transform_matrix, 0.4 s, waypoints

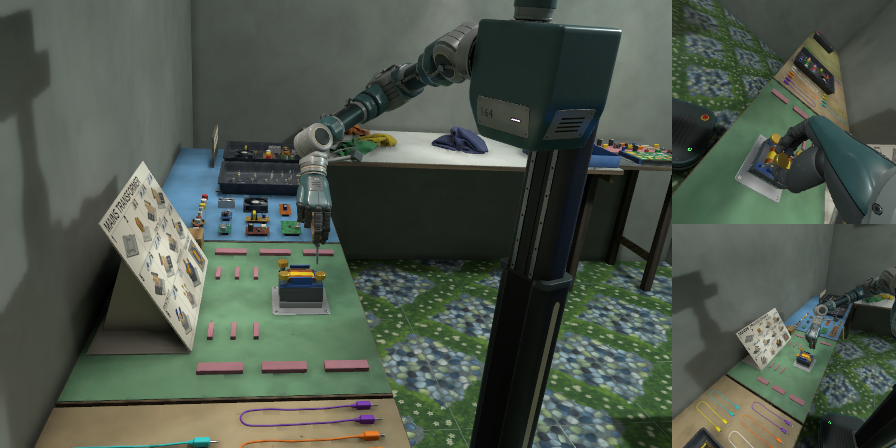R 318 -275 149, 0 -1 -100, 36 93 -1, 17, tips 15 30 124, 23 60 125, 6 63 125, -10 43 56, -22 42 51. Base. Camera 897 802 644, -47 -81 -35, -88 48 7
matrix: -0.933 0.360 0.002 0.318 0.360 0.933 -0.007 -0.275 -0.005 -0.006 -1.000 0.149; gripper: 0.017; thumb: 0.015 0.030 0.124; index: 0.023 0.060 0.125; middle: 0.006 0.063 0.125; ring: -0.010 0.043 0.056; little: -0.022 0.042 0.051
base: 0.000 0.000 0.000

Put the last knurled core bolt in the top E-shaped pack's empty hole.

matrix: -0.933 0.359 -0.002 0.317 0.359 0.933 -0.002 -0.274 0.001 -0.003 -1.000 0.141; gripper: 0.003; thumb: 0.015 0.043 0.120; index: 0.022 0.055 0.124; middle: 0.006 0.054 0.121; ring: -0.010 0.043 0.055; little: -0.021 0.041 0.051
